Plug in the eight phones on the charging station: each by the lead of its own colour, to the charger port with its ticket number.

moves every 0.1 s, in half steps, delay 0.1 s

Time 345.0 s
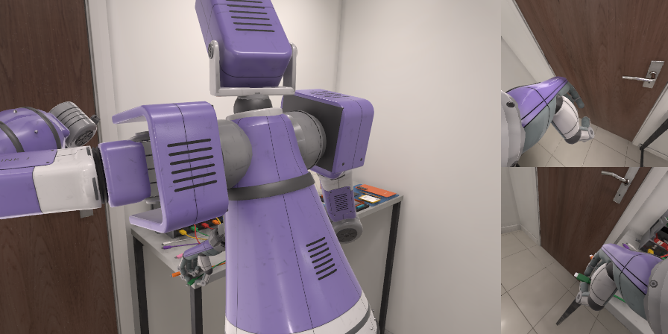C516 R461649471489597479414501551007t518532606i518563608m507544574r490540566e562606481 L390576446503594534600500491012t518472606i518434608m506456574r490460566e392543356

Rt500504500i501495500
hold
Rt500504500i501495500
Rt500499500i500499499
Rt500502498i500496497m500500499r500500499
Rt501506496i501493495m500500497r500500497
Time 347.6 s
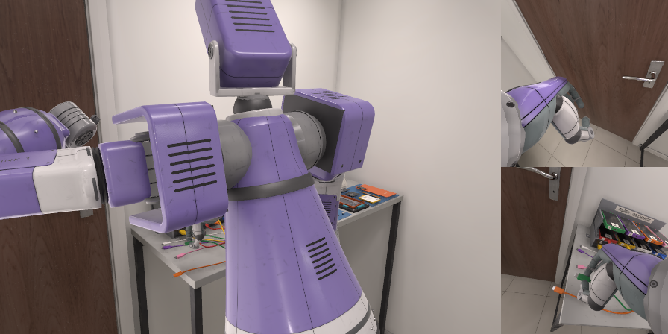C516 R457627490477597491469502595001t517535605i518557607m507545562r490543556e545613474 L390576446503594534600500491012t518472606i518434608m506456574r490460566e392543356

R491472537501538498500e449502501
R491476539501538498500
R493480540502536501500
R494484542502536501500
R493486544501538498500
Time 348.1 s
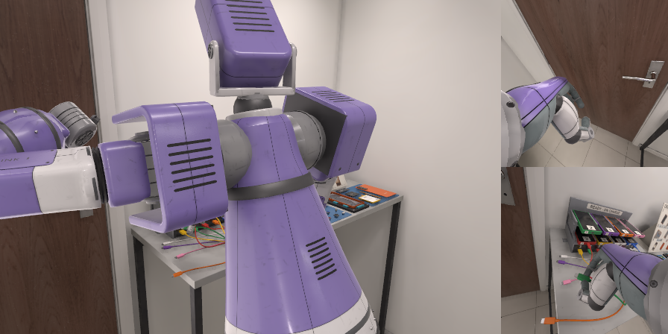C516 R455621500476597498501502600001t517535605i518557607m507545562r490543556e532613474 L390576446503594534600500491012t518472606i518434608m506456574r490460566e392543356

R493490546501538498500
R492492548502538501500
R493494551502538501500e454494493
R493496551500536500500e448496478
R493496551500536500500e445494477
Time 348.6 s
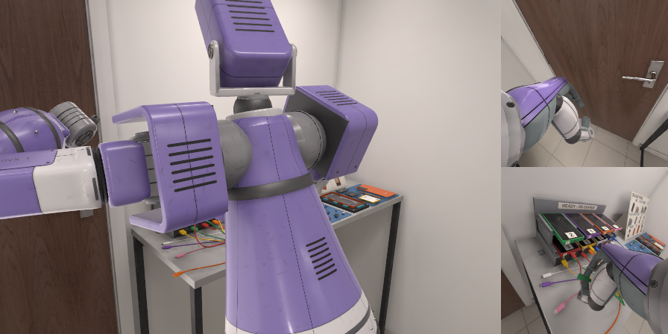C516 R454619514477597507535502594001t517535605i518557607m507545562r490543556e519611472 L390577446503594534600500491012t518472606i518434608m506456574r490460566e392543356

R493498551500538500500e446488485
R493500551503538499500e449482495
R494500553503538499500e452478505
R496506549502536501500e461476514
R497512546500534500500e472476520
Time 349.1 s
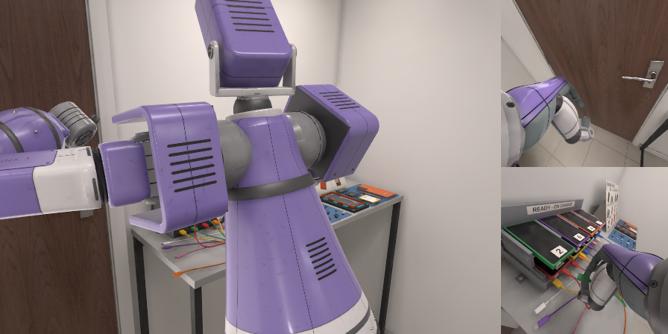C516 R452620528481597514566502576001t517535605i518557607m507545562r490543556e506606472 L390577446503594534600500491012t518472606i518434608m506456574r490460566e392544356

R497512539500528500500e478478522
R498512529502520501500e487484519
R500508517502512501500
hold
hold
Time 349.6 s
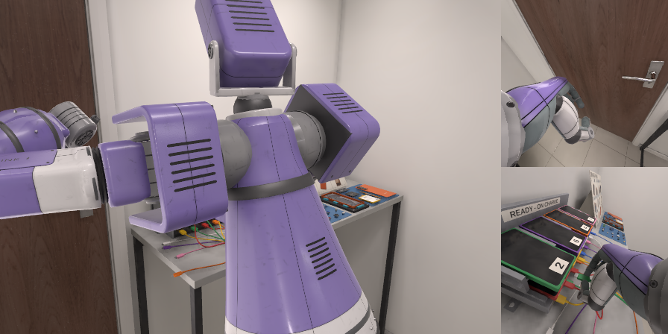C516 R452622534484597518577501564001t517535605i518557607m507545562r490543556e502602476 L390576446503594534600500491012t518472606i518434608m506456574r490460566e392543356

R500500500
hold
R496500505
R490498509498498499500e495490515
R487498513e495486520
R490500511500502500500e496488518
